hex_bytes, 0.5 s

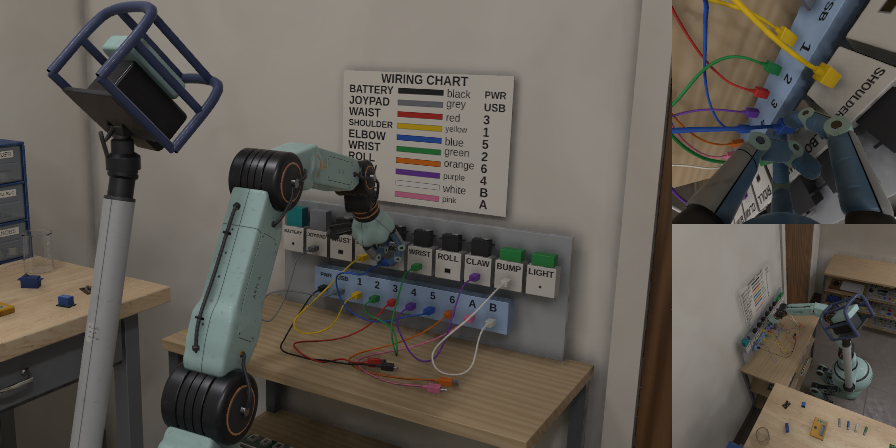R 118 482 1770, 31 84 45, 47 -55 69, 20, tips 0 28 100, 13 1 141, -14 2 142. Base. Camera 652, 0 22 98, 100 -1 0

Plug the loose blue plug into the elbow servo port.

7FB81280A800800800F6B800800800800800800800800800800800800
